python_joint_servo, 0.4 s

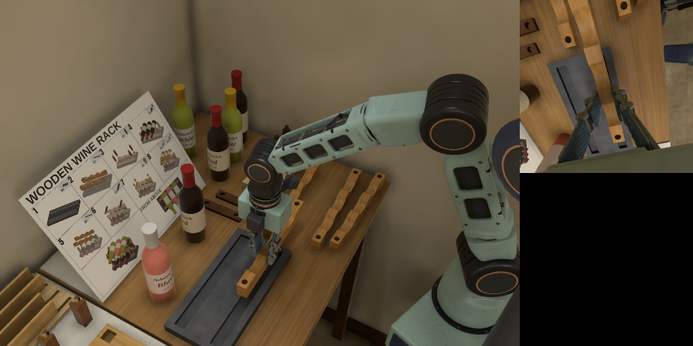R joints -45 19 -15 111 5 51 98, 398 236 96, 0 -1 -100, -94 -35 0, 23. Torso joints 307. Base. Camera -145 724 1070, 53 -47 -71, -65 -76 0
arm.servo_j([-0.794, 0.330, -0.255, 1.940, 0.094, 0.887, 1.703])
arm.gripper.move(0.023)
torso.move(0.307)
base.move(0.000, 0.000, 0.000)

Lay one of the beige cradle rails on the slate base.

arm.servo_j([-0.935, 0.412, -0.204, 1.838, 0.095, 0.899, 1.908])
arm.gripper.move(0.014)
